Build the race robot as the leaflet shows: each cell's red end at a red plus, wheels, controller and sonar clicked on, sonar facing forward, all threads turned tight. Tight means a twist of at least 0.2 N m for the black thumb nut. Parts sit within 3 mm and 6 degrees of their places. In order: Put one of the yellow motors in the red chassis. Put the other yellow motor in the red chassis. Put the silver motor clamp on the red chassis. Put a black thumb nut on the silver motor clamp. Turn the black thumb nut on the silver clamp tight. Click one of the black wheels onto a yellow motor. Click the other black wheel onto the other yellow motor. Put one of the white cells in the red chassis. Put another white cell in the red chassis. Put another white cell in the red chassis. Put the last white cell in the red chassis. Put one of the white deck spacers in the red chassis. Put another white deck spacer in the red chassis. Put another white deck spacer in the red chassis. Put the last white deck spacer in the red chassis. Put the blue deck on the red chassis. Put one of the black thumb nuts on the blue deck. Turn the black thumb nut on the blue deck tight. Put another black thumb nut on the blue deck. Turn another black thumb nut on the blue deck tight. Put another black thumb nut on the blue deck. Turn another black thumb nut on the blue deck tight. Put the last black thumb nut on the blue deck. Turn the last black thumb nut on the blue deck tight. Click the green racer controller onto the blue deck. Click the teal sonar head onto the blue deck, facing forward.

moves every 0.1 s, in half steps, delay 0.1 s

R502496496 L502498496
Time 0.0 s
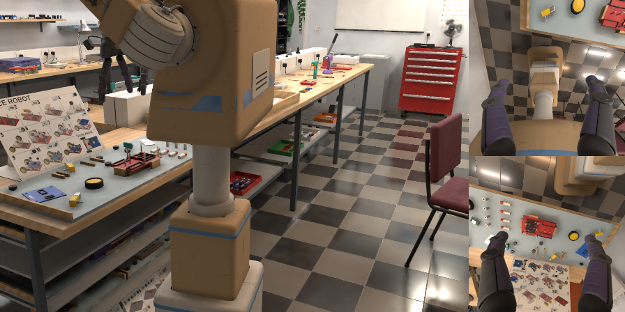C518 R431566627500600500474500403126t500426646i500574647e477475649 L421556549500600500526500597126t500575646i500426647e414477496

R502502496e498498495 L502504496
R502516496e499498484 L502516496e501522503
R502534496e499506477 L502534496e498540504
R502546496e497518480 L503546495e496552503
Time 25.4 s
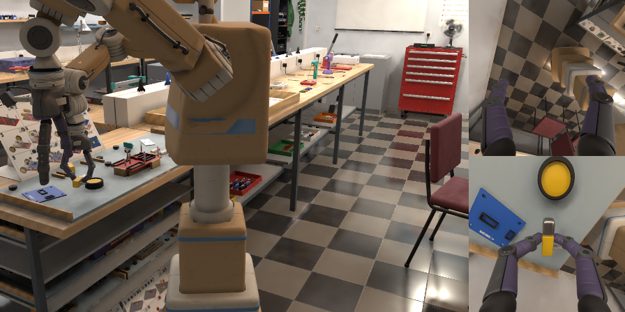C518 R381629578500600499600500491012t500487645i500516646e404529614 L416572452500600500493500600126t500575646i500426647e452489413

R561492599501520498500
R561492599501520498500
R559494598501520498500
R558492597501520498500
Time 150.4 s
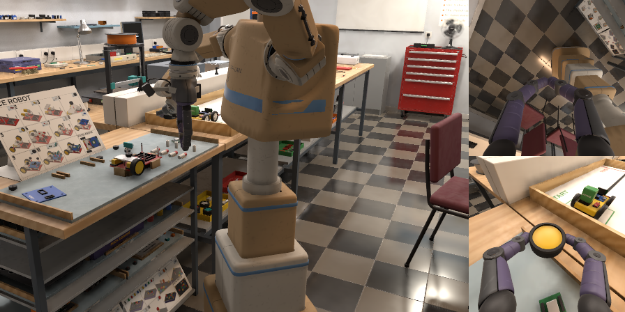C518 R425619750474546585596500529052t500466645i500535646e460540710 L475573489500600499470501595000t500509646i500495646e517490458

B487457533
B489465527
B492473521
B494482514
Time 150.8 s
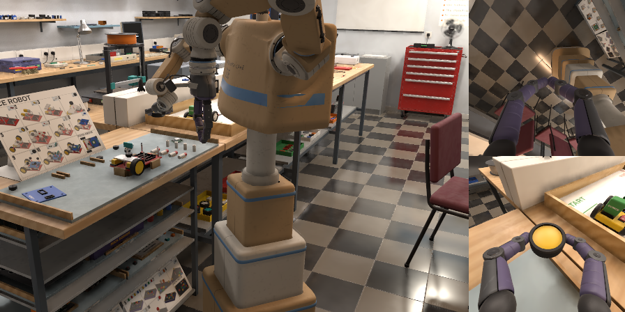C518 R410619758467546583593500537052t500466645i500535646e448540722 L483573503500600499462501592000t500509646i500495646e529490476

B497491507
hold
hold
hold
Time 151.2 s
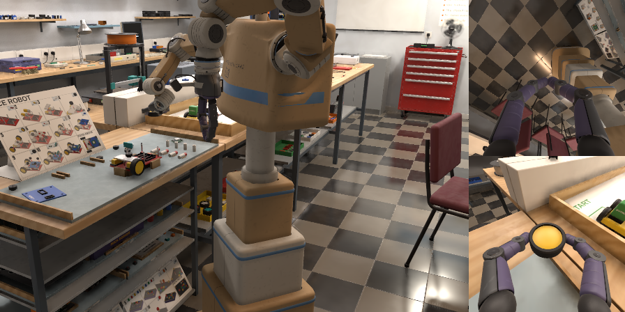C518 R407619759465545582592500539052t500466645i500535646e445540725 L485573505500600500460500592000t500509646i500495646e532490481

hold
R498496478492498494500 L494504520504488502500
R493494453484494487500 L484514535508476506500
R487492430476492481500 L472524553513462509500
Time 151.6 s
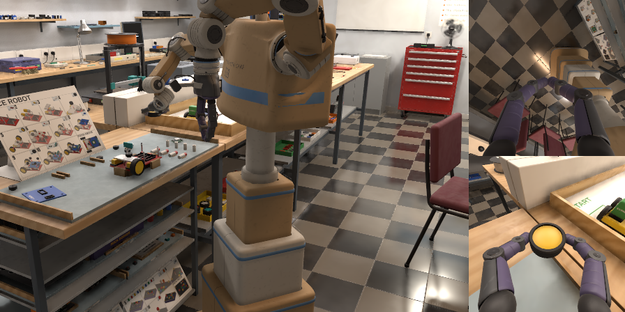C518 R407619756466549580592499540052t500466645i500535646e445540726 L484574508499600501455499589000t500509646i500495646e531490481

R484492417472490476500e495474502 L465528568520452510500
R483492410468488475500e491470495 L461532579522446509500
R483492410468486475500 L460534581525444508500
R484492413470486475500 L460534583526446507500
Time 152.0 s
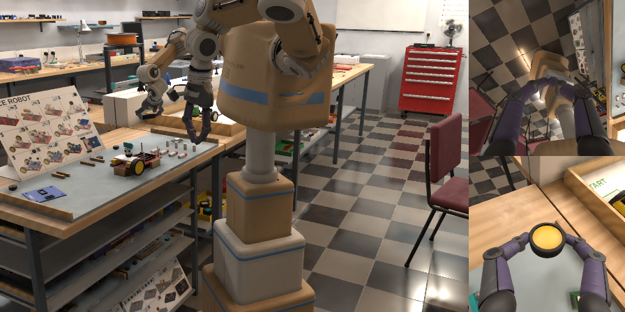C518 R403618739470569566588493548052t500466645i500535646e445535726 L476580522491599512429486569000t500509646i500495646e524493481

R482492412469486477500 L458534582526446507500
R482494412466484478500 L458534582528446503500e448534509
R482494412466484478500 L459534580530446502500e452534511
R482492412468484479500 L459534580531446500500
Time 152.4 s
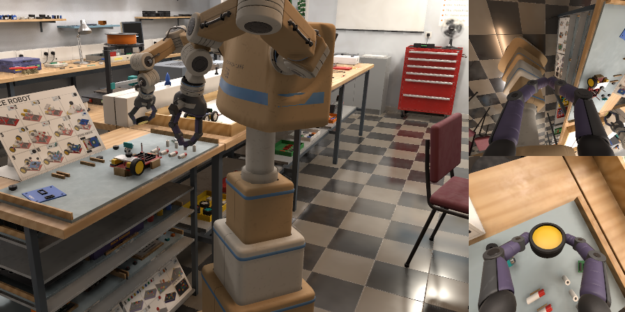C518 R400618721476586546580491559052t500466645i500535646e443532725 L466587539482595524409475534000t500509646i500495646e513500483

R482492412467484481500 L459534580533446501500
R482494412464484482500 L458534582535448498500
R482494412464482482500 L458534582536448496500
R482494412465482484500 L458534582535450493500
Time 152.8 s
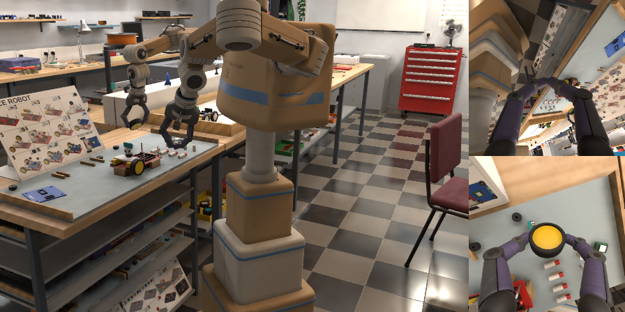C518 R396618703485596523572495569052t500466645i500535646e440530722 L457595556473589537404474493000t500509646i500495646e503509486

R483494415465482484500 L459534580535452493500e455564526
R484496413464482486500 L458536582539452491500e457568532
R483496415464482486500e475494469 L459534580539454491500
R484496413463482488500 L459536580540454487500
